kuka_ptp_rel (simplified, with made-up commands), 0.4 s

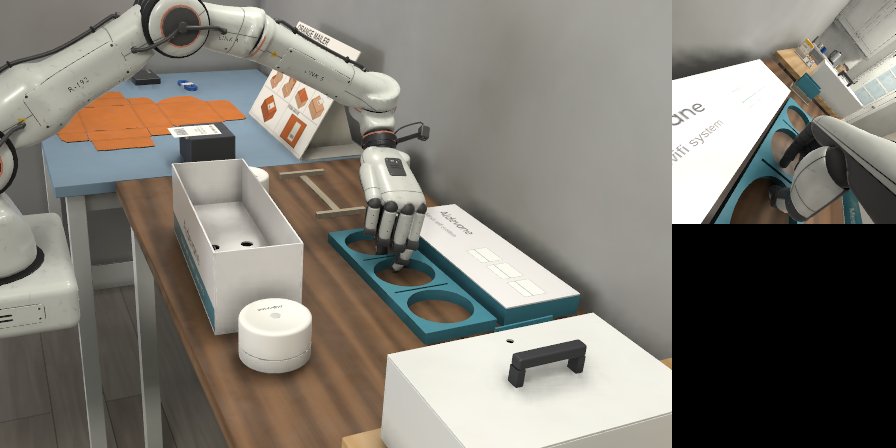R joints -6 54 64 -65 93 79, 733 -57 22, -14 -1 -99, 1 -100 1, 19, tips 21 38 176, 22 95 178, 9 62 105, -14 57 94, -31 56 85. Torso joints 472. Base. Camera 119 -1203 655, 37 84 -41, 92 -38 5

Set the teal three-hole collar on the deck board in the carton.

PTP_REL {A1 -0.01, A2 0.21, A3 -0.31, A4 -0.03, A5 0.12, A6 -0.11}
GRIP(11.0)
SET_thumb({thumb_x -0.1, thumb_y 8.3, thumb_z -0.1})
SET_index({index_x 0.5, index_y -6.1, index_z -0.3})
